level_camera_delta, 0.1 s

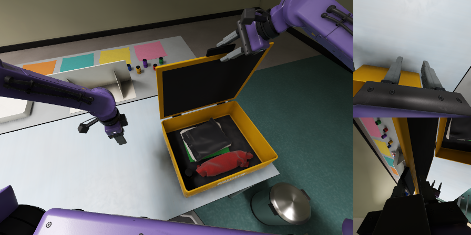R 154 287 469, -58 73 35, 28 59 -76, 36. L -223 557 307, 0 100 0, -34 0 94, 46. Base. Head 6 54. Camera 785, 0 81 58, 100 0 0

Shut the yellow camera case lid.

R508510495496499502499 L501500501500500500500 B500500500 E500500
